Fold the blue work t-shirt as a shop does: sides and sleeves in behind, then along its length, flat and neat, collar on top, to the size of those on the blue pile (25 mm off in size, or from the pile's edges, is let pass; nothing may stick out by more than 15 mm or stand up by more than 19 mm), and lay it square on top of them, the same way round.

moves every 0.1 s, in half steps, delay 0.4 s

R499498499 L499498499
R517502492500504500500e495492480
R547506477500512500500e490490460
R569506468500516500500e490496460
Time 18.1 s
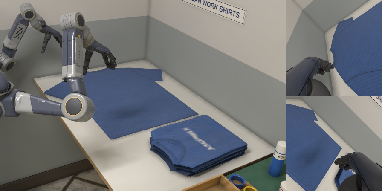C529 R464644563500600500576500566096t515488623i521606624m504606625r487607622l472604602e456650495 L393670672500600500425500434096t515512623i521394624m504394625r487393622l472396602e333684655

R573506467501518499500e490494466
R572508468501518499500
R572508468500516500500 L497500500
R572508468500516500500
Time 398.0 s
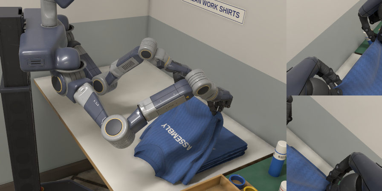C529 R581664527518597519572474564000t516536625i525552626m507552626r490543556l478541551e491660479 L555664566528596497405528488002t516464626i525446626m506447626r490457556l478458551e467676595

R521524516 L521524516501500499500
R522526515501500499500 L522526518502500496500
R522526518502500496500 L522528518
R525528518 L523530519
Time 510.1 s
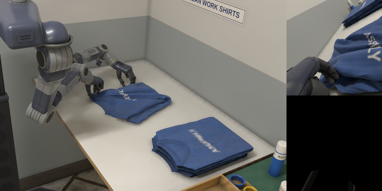C529 R449718646506599513542486590037t515520624i524572626m506573625r490540562l479540556e410688544 L492718679531594487412534535036t515481625i523427626m507432625r490460565l478461558e417677632

R500464486500504500500 L483482505500496503500
R502464484500504500500 L484478507503494503500e504500493
R505464485500504500500l501499501 L486474505503494503500
R512466483e504500504 L490472504501492501500
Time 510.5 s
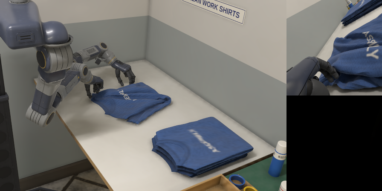C529 R449716644506599513542486590038t515520624i524573625m506573625r490540565l478540558e410688542 L490717680528595489411530535038t515480625i523426626m506427626r490460566l478461559e417677632

R518466481501504499500 L491470505500488500500
R525468477 L494466505499486499500
R532468475501502499500 L493462504499486499500
R539468474503504497500 L493458504500486500500
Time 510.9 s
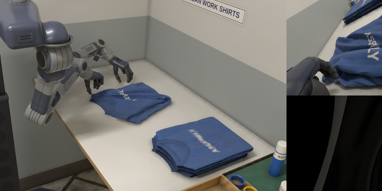C529 R449708641506599513544486588038t515520624i524573625m506573625r490540566l478540559e409688543 L487713682527596491409528532038t515480625i523426626m506427626r490460566l478461559e417678631

R543470473504504499500 L496456504501484499500
R548472472504504499500 L498456504500484497500
R550472469 L497458503499484499500
R552474468503502497500e514502512 L499462501499484499500
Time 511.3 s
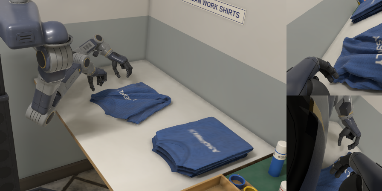C529 R455701637508599514546484587038t515520624i524573625m506573625r490540566l479539560e410688543 L485706684528596493407529522038t515480625i523426626m506427626r490460566l478461559e417678629

R552478468503504497500e507498516 L499468501500484497500
R549480468503504497500e496492523 L501472499500484497500
R546480467504504499500 L504476499500484497500
R543484467503504497500 L507480499502484496500
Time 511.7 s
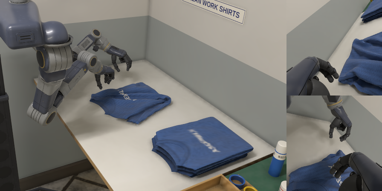C529 R465695631509598516548482586038t515520624i524573625m506573625r490540566l479539560e411688545 L484696685530595497405530511038t515480625i523426626m506427626r490460566l478461559e417679626

R542486469503504497500e498492521 L510482496502484496500
R541488467503504497500e496488525 L513482496500484497500
R541488467503504497500e501490524 L513484496500486497500
R538488470504504499500e501488527 L514486495502488496500
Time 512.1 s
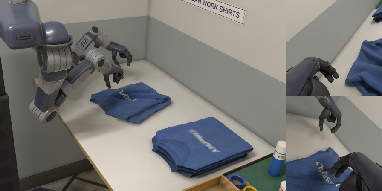C529 R477691625511598518550479584038t515520624i524573625m506573625r490540566l479539560e412687548 L485690686532595500405532499038t515480625i523426626m506427626r490460566l478461559e417679624

R536492471504504499500e501488527 L516488493502488496500
R533492471e504490524 L517490495500488497500
R532494473501504499500e503488527 L517492495500488497500
R529494475501504499500e503488527 L516494493500490497500
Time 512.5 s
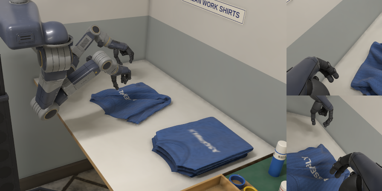C529 R486688619513597520552476582038t515520624i524573625m506573625r490540566l479539560e412685552 L488687686534594504407534488038t515480625i523426626m506427626r490460566l478461559e417680620

R523496478503502497500e507492519 L513496493501492499500
R517498484e508498509 L509498495501494499500
L504498496
R500498497
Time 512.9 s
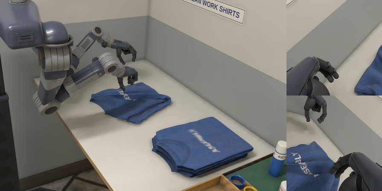C529 R494686613515597522554474580038t515520624i524573625m506573625r490540566l479539560e412683558 L492685685536593508409536480038t515480625i523426626m506427626r490460566l478461559e418679617

hold
hold
L499498499 B498500500
R499500499 B490500500
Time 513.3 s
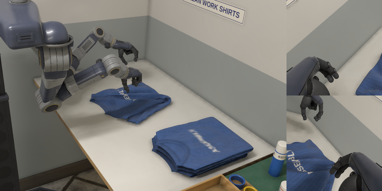C529 R498686610516596523555472579038t515520624i524573625m506573625r490540566l479539560e413682561 L494685684536593510410537476038t515480625i523426626m506427626r490460566l478461559e417680616

B478501500
B466501500
B456501500
B448501500
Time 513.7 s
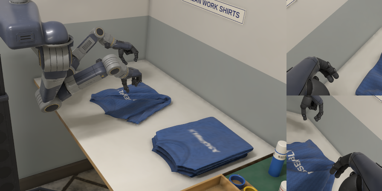C529 R498686610516596523555472579038t515520624i524573625m506573625r490540566l479539560e413682560 L494685684536593510410537476038t515480625i523426626m506427626r490460566l478461559e417680616

B442502500
B437502500
B435502500
B436501500
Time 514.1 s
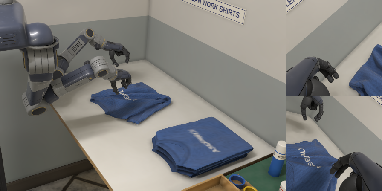C529 R484686601516596523554472579038t515520624i524573625m506573625r490540566l479539560e401682553 L480684676536593510410537476038t515480625i523426626m506427626r490460566l478461559e405680608

B439501499
B443502499
B450502500
B460501500
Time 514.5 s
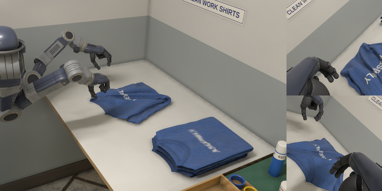C529 R460686587516596523555472579038t515520624i524573625m506573625r490540566l479539560e379682539 L456684661536593510410538476038t515480625i523426626m506427626r490460566l478461559e383680595

B471500500
B482500500
hold
hold
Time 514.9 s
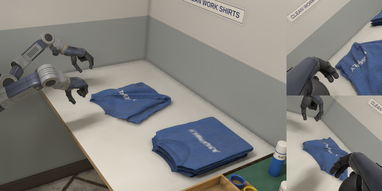C529 R440686574516596523555472579038t515520624i524573625m506573625r490540566l479539560e358682526 L436684649536593510410538476038t515480625i523426626m506427626r490460566l478461559e362680582

hold
hold
hold
hold
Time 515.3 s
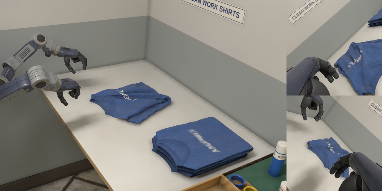C529 R435686570516596523555472579038t515520624i524573625m506573625r490540566l479539560e350682522 L431684645536593510410538476038t515480625i523426626m506427626r490460566l478461559e354680577

hold
hold
hold
hold
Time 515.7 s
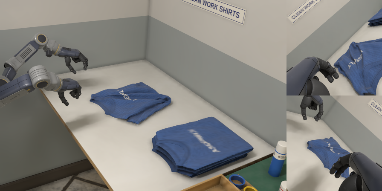C529 R435686571516596523555472579038t515520624i524573625m506573625r490540566l479539560e350682522 L431684645536593510410538476038t515480625i523426626m506427626r490460566l478461559e354680577

hold
R496500498
R490506498500498500500
R486514500499496501500
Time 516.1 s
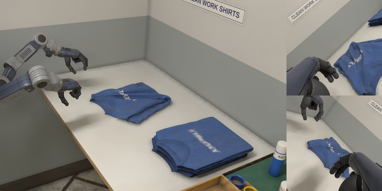C529 R435686571516596523555472579038t515520624i524573625m506573625r490540566l479539560e350682522 L431685645536593510410537476038t515480625i523426626m506427626r490460566l478461559e354680577

R479520501497494503500
R473526501498494504500
R468530498497492506500
R465534498496490504500
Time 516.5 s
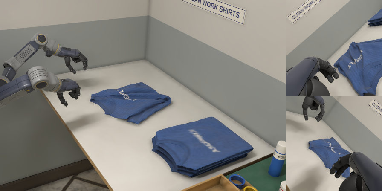C529 R434687571515596523554473580038t515520624i524573625m506573625r490540566l479539560e350682521 L431684645536593510410538476038t515480625i523426626m506427626r490460566l478461559e354680577

R462536497496490504500
R462536495496490504500
R464534490497488503500e497516448
R468532489496488501500e507518441
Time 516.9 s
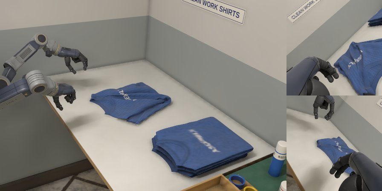C529 R428693571511597521550476583038t515520624i524573625m506573625r490540566l479539560e348684515 L431685645536593510410537476038t515480625i523426626m506427626r490460566l478461559e354680577

R473528489494488500500e514516442
R479522492497486497500e522514444
R486516494500486497500e530514444
R493508496500488497500e538514447
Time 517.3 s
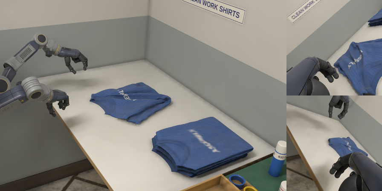C529 R420701570508598519543480588038t515520624i524573625m506573625r490540566l479539560e346688504 L431685645536593510410537476038t515480625i523426626m506427626r490460566l478461559e354680577

R503502500500490494500e547512453
R517502503502494493500e555512459
R534502504502500493500e560510468
R555498506503504492500
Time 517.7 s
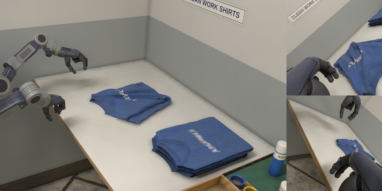C529 R416706568508598518534480592038t515520624i524573625m506573625r490540566l479539560e350691492 L431684645536593510410537476038t515480625i523426626m506427626r490460566l478461559e354680577

R573496508506510492500e565502491
R587494508507516493500e562500502
R592488513510518493500e560498512
R593480511511520495500e555496517
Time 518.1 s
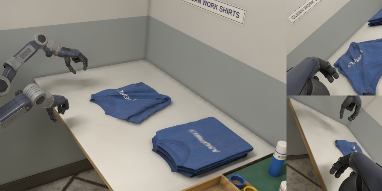C529 R422706570512597519531478593038t515520624i524573625m506573625r490540566l479539560e361693483 L431685645536593510410537476038t515480625i523426626m506427626r490460566l478461559e354680577

R584476514513518496500e547494521
R574472518513516496500e542492524
R563470517513516496500e535492525
R552470517514514498500e528494523
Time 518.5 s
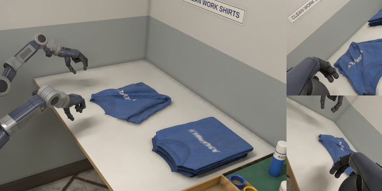C529 R442704572519595523540471587038t515520624i524573625m506573625r490540566l479539560e375693483 L431685645536593510410537476038t515480625i523426626m506427626r490460566l478461559e354680577

R542474515513510499500e522494520
R532478514510508499500e518494519
R522482509507506499500e511496514
R513488505506504500500
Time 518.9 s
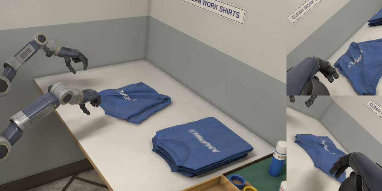C529 R458698577524593529550462578038t515520624i524573625m506573625r490540566l479539560e384692489 L431684645536593510410537476038t515480625i523426626m506427626r490460566l478461559e354680577

hold
R500498500501500499500
hold
hold
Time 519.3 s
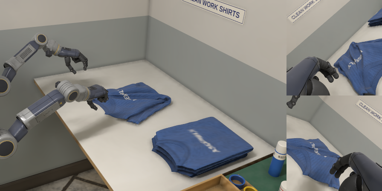C529 R465694580526590534554457573038t515520624i524573625m506573625r490540566l479539560e388690493 L431685645536593510410537476038t515480625i523426626m506427626r490460566l478461559e354680577

R501504501 L497506497
R504508504501500499500 L495512494500498497500
R507510507503500497500 L495518491502498496500
R508512509 L495520491502498496500
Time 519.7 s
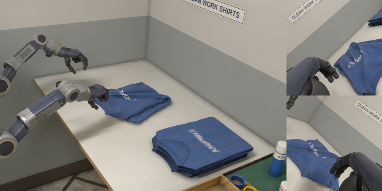C529 R465693580526590535554456572038t515520624i524573625m506573625r490540566l479539560e388690493 L431684645536593510410537476038t515480625i523426626m506427626r490460566l478461559e354680577

R510514510503500497500 L495522494503498494500
R511514509503500497500 L496524493502498493500
R511516509503500497500 L496526493500498494500
R512516510504500496500 L497528494500498494500
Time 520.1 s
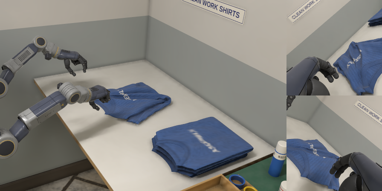C529 R467696582527589536553455572038t515520624i524573625m506573625r490540566l479539560e389690493 L431688644538592511411539476038t515480625i523426626m506427626r490460566l478461559e352681575

R514518512504500496500 L497528494502498493500
R514520512503500497500 L497528494503496494500
R512520513503500497500 L500530494503496494500
R512520513504500496500 L500530494502498493500
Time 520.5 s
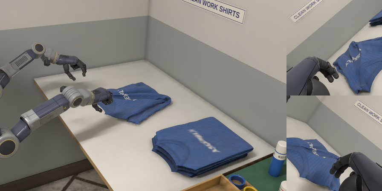C529 R470699584528588538553452571038t515520624i524573625m506573625r490540566l479539560e390690494 L430693643541590512413543475038t515480625i523426626m506427626r490460566l478461559e346685573

R514520512504500496500 L499530496502498493500
R515520510504500496500 L502530496502496493500
R515520510 L503528497502496493500
R512520510503502497500 L504528499503498494500
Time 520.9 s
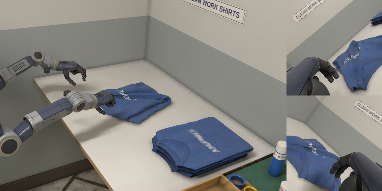C529 R473704587530586540551449569038t515520624i524573625m506573625r490540566l479539560e391689494 L431700642545588515416548474038t515480625i523426626m506427626r490460566l478461559e340687571

R511518512506500497500 L506526500503498494500
R511518512506500497500 L508524503502496493500
R511518509503500497500 L511524503502496493500
R510518507503500497500 L511522503
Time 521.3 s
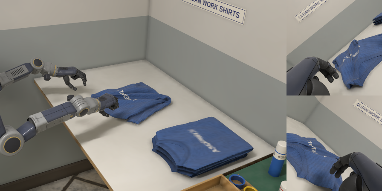C529 R477708590532585543550447568038t515520624i524573625m506573625r490540566l479539560e393688495 L432706642549585517419552472038t515480625i523426626m506427626r490460566l478461559e336689571

R511516506503500497500 L510520505502498496500
R508514506503500497500 L510516505503498494500
R507510507 L507516504
R504510504501500499500 L506512503500498497500
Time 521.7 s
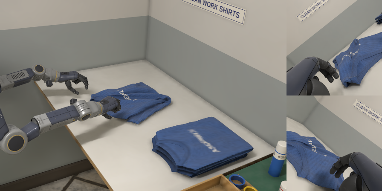C529 R479713593534583545549444566038t515520624i524573625m506573625r490540566l479539560e396687496 L434712643552583519422556471038t515480625i523426626m506427626r490460566l478461559e334690571

R501506501 L503506503
Le510496496
hold
hold
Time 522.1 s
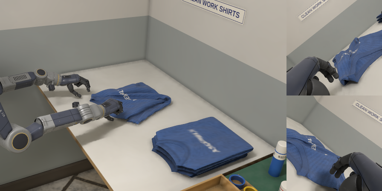C529 R482716594535581547548442565038t515520624i524573625m506573625r490540566l479539560e400686496 L436716644554581521424558471038t515480625i523426626m506427626r490460566l478461559e335690572

hold
hold
hold
hold
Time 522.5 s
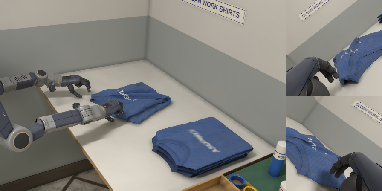C529 R482717594535581547548441565038t515520624i524573625m506573625r490540566l479539560e401685495 L437717644555581521425559470038t515480625i523426626m506427626r490460566l478461559e336689571

hold
R496494504497500503500 L503494500501500501500
R493492507493500504500 L507492502500498503500
R491492511491498505500 L510490502497498506500
R491492511490498507500 L511490500496498507500
R491492511488498508500 L513490499498498507500
R491494511487498510500 L513492499498498507500
R493494513486498511500 L511492500497496508500
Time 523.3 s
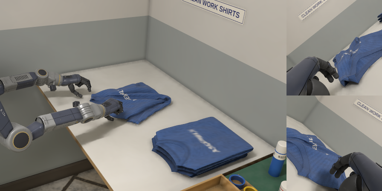C529 R481716595534583545549444567038t515520624i524573625m506573625r490540566l479539560e400686497 L438716645554582521424558470038t515480625i523426626m506427626r490460566l478461559e337689571

R493494513486498511500 L513492499495496510500
R490496512486500511500 L514496498495498510500
R493498513486500511500 L514496500497498508500
R492500515486498511500 L511498500497496508500
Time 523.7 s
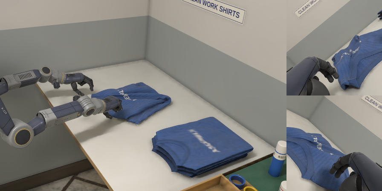C529 R479715598528588538551453572038t515520624i524573625m506573625r490540566l479539560e400684502 L440714645549585520422553468038t515480625i523426626m506427626r490460566l478461559e342687571

R494502514486498511500 L511500500495496510500
R494506514486500508500 L511506498497498508500
R495510513486500508500 L510510499497498508500
R495512510487500510500 L509514497497500508500
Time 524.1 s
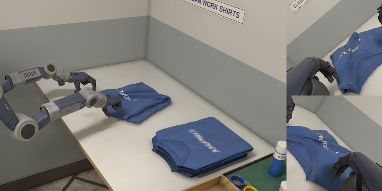C529 R478715600520594528554466577038t515520624i524573625m506573625r490540566l479539560e404681507 L443714645542589518419546464038t515480625i523426626m506427626r490460566l478461559e348683570

R498512507490500507500 L507516499498500507500
R500516503493500504500 L506516497497498506500
R497516500496500504500 L506512497497498506500
L501506499
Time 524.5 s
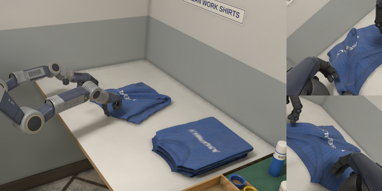C529 R477717603513598517555479580038t515520624i524573625m506573625r490540566l479539560e408677512 L446716645536592517417540461038t515480625i523426626m506427626r490460566l478461559e353680571

hold
R499502499
hold
hold
